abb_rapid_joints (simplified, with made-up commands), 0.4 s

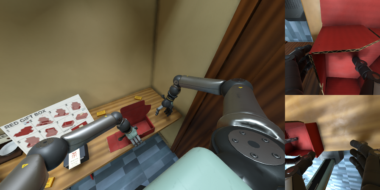R joints 73 72 -91 84 -66 15 -158, 481 -450 900, 3 32 -95, -17 -93 -32, 84, tips 0 -51 145, 23 50 146, 0 50 147, -23 50 147. L joints 67 -8 -103 62 -53 -6 -29, 461 -192 801, -4 -32 -95, 100 -9 -1, 96, tips 0 58 145, 23 -56 147, 0 -56 147, -23 -56 147. Torso joints 816. Base. Camera 125 -46 1551, 64 -39 -66, -52 -86 0
T_ROB_R: MoveAbsJ [72.6,72.3,-91.3,84.3,-65.9,14.6,-157.6], v10, fine, tool0;
T_ROB_R: g_MoveTo 83.6;
T_ROB_R: Set_thumb [0.0,-51.0,145.0];
T_ROB_R: Set_index [23.0,49.7,146.4];
T_ROB_R: Set_middle [0.0,50.3,146.8];
T_ROB_R: Set_ring [-23.0,49.9,146.6];
T_ROB_L: MoveAbsJ [67.3,-7.8,-103.3,61.5,-53.5,-5.6,-28.7], v10, fine, tool0;
T_ROB_L: g_MoveTo 96.1;
T_ROB_L: Set_thumb [0.0,57.9,144.8];
T_ROB_L: Set_index [23.0,-56.1,146.8];
T_ROB_L: Set_middle [0.0,-55.9,146.9];
T_ROB_L: Set_ring [-23.0,-56.0,146.8];
Set_torso [815.6];
Set_base [0.0,0.0,0.0];

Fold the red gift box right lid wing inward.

T_ROB_R: MoveAbsJ [77.0,62.6,-95.8,68.0,-68.2,19.2,-163.7], v200, fine, tool0;
T_ROB_R: g_MoveTo 83.9;
T_ROB_R: Set_thumb [0.0,-50.4,144.9];
T_ROB_R: Set_index [23.0,50.1,146.0];
T_ROB_R: Set_middle [0.0,50.6,146.9];
T_ROB_R: Set_ring [-23.0,49.6,146.7];
T_ROB_L: MoveAbsJ [66.6,-9.4,-103.8,57.1,-53.9,-2.5,-30.3], v50, fine, tool0;
T_ROB_L: g_MoveTo 96.0;
T_ROB_L: Set_thumb [0.0,57.8,145.3];
T_ROB_L: Set_index [23.0,-55.9,146.4];
T_ROB_L: Set_middle [0.0,-55.7,146.5];
T_ROB_L: Set_ring [-23.0,-56.1,146.7];
Set_base [0.0,-0.1,0.0];
